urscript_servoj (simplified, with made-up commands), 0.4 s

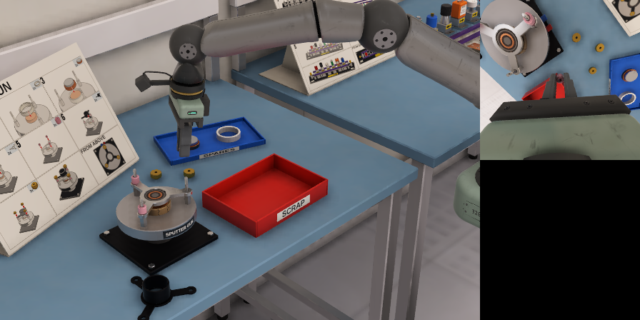R joints 36 51 -11 50 10 73 -17, 581 -449 1001, 10 -5 -99, -46 -89 0, 14. Torso joints 494. Base. Camera 1445 669 1810, -58 -63 -51, -73 68 -2
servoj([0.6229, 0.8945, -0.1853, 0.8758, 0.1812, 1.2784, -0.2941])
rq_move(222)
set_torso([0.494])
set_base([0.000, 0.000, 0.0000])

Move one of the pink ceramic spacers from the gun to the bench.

servoj([0.7027, 0.9623, -0.1732, 0.9475, 0.1939, 1.1417, -0.3852])
rq_move(255)
set_base([0.000, 0.000, 0.0004])
